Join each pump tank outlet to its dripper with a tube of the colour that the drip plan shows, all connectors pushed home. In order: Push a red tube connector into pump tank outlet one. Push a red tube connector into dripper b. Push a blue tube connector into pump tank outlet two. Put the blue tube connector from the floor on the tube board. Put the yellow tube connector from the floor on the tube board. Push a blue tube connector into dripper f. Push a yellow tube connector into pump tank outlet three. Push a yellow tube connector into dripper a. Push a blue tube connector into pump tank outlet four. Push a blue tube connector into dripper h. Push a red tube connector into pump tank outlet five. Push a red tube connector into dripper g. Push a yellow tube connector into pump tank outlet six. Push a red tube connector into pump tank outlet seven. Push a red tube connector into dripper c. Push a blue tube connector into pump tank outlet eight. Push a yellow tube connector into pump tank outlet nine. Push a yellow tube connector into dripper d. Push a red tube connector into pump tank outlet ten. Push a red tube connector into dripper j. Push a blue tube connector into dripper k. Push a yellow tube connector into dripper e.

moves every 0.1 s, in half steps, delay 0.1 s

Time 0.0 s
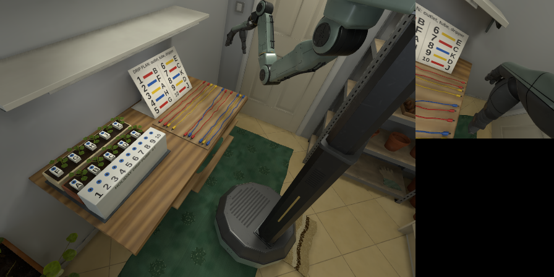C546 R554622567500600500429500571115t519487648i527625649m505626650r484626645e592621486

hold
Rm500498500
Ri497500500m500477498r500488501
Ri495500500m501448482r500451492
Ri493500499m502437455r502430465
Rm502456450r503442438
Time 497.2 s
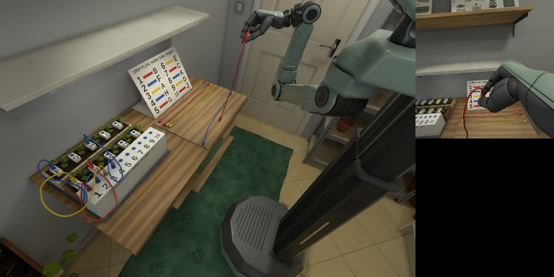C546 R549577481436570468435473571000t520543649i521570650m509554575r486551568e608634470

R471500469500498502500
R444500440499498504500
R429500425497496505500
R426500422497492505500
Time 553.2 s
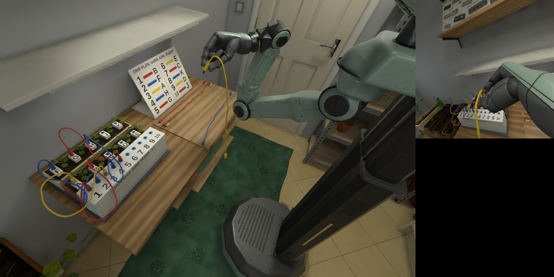C546 R507577403450551430414480547000t520543649i522570650m508554577r487552568e554643437

R495504399488470492500t502515496i502486496
R496520403487472488500i502486495m500500499
R496542413487476486500
R496570444493484485500i502485495
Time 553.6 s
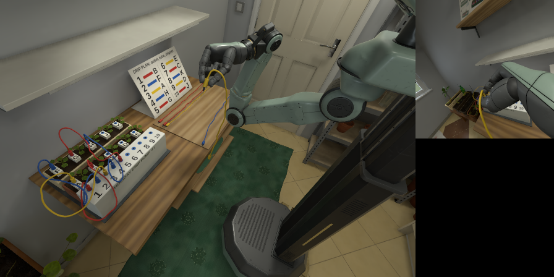C546 R506580380471547416405491528000t520543649i521570650m508554576r487551567e547647424

R497592474499490486500
R499604494501496485500
R500604500503500487500
R500594500513498495500
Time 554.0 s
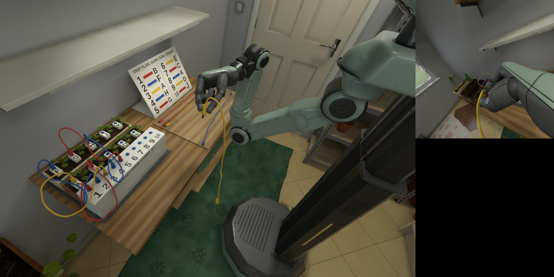C546 R506601374482548414403502522000t520543649i521570650m508554576r487551567e560664412

R500582498518496500500
R500568498509502494500
R498558500497510486500
R490556500504512489500
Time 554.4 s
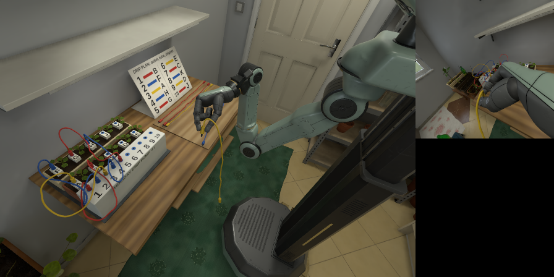C546 R506619374484554418403505523000t520543649i521570650m508554576r487551567e570672404

R481560498517512492500t503511497i502490497
R474556495517518492500t503512496i502489496
R469550496514526489500t503514495i502487495
R462540496516530490500t500516495i502484495
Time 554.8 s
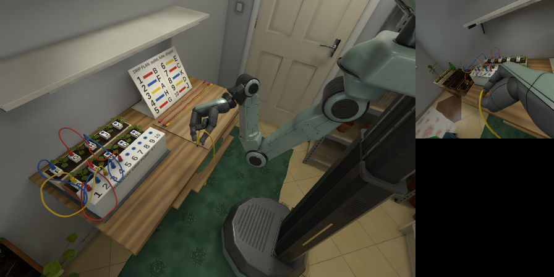C546 R501632374478562425407510535000t520543649i522570650m508554576r487551567e574676395

R460530494519530494500
R464520493524528497500
R468512492529526500500t502516495
R474506493527528501500
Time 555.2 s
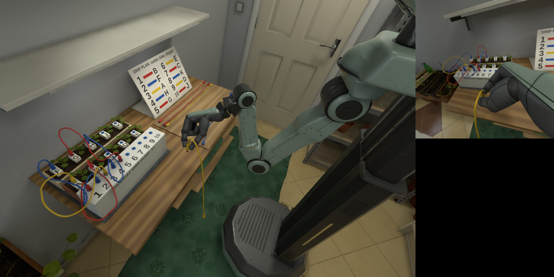C546 R493639374467574442417506555000t519543649i521570651m508554576r487551567e572676386

R476504493524530499500
R466506493520528496500
R447510493517522492500
R423516494510514490500
